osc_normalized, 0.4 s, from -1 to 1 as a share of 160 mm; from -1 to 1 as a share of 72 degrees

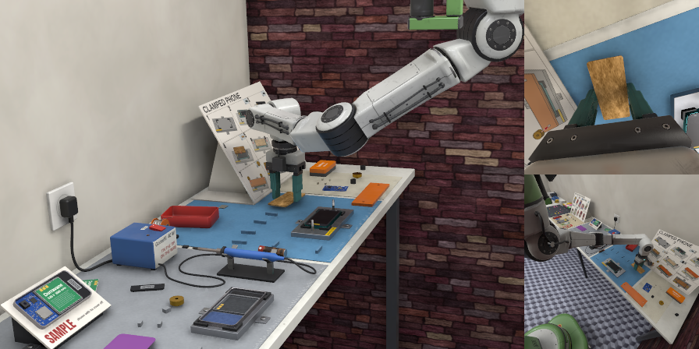R 849 -128 843, 0 0 -100, -99 16 0, 53. Base. Camera 195 1702 1448, 35 -90 -27, -93 -36 -4

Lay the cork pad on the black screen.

[-0.004, 0.000, 0.062, 0.000, 0.000, 0.000, -0.08, 0.000, 0.000, 0.000]
